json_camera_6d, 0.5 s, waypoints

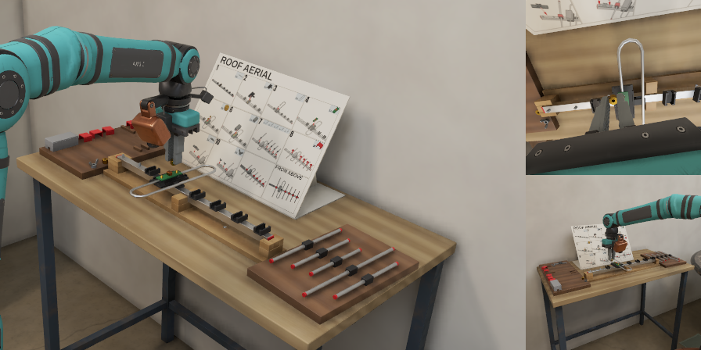R -205 -42 1550, -8 90 43, 79 32 -52, 15. Camera 731, 8 -90 -42
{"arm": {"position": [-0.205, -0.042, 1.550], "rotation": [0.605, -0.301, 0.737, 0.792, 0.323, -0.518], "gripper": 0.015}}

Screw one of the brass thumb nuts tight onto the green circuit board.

{"arm": {"position": [-0.194, -0.034, 1.536], "rotation": [0.605, -0.298, 0.738, 0.792, 0.317, -0.522], "gripper": 0.007}}
